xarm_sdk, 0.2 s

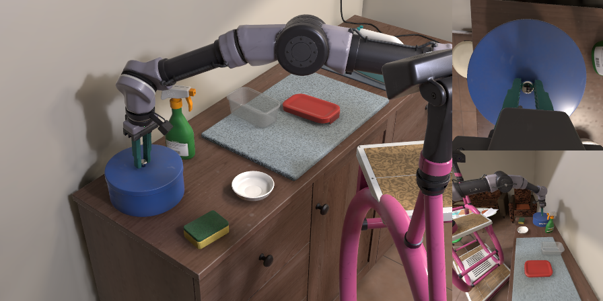R 461 701 106, 10 9 -99, 69 -73 1, 20. Camera -858 542 1079, 81 -3 -59, -7 -100 -4
arm.set_servo_cartesian([460.6, 701.0, 105.9, 179.7, -7.7, 43.5])
arm.set_gripper_position(213)

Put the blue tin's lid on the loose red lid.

arm.set_servo_cartesian([460.5, 701.5, 106.2, 179.7, -7.8, 43.5])
arm.set_gripper_position(1)
